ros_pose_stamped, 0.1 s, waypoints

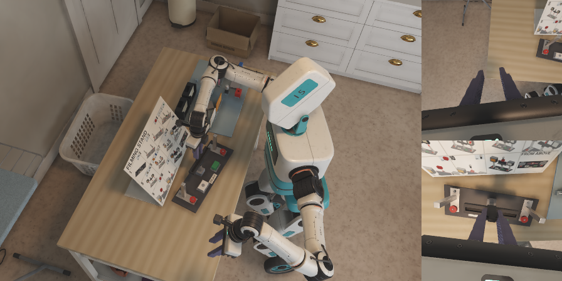R 441 -88 174, 0 0 -100, -55 -83 0, 23. L 429 428 381, 43 -8 -90, -20 -98 -1, 39. Base. Camera 507 923 1780, -7 -56 -83, -100 10 2
right_pose: {position: {x: 0.4408, y: -0.0876, z: 0.1743}, orientation: {x: -0.957, y: 0.289, z: -0.002, w: 0.001}}
right_gripper: {position: 0.0231}
left_pose: {position: {x: 0.4294, y: 0.4280, z: 0.3805}, orientation: {x: 0.970, y: -0.100, z: 0.222, w: 0.020}}
left_gripper: {position: 0.0385}
base: {forward: 0.0000, left: 0.0000, turn_left: 0.000}

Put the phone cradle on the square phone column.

right_pose: {position: {x: 0.4408, y: -0.0876, z: 0.1683}, orientation: {x: -0.956, y: 0.293, z: -0.001, w: -0.002}}
right_gripper: {position: 0.0009}
left_pose: {position: {x: 0.4283, y: 0.4276, z: 0.3810}, orientation: {x: 0.970, y: -0.102, z: 0.222, w: 0.020}}
base: {forward: -0.0005, left: 0.0000, turn_left: 0.000}
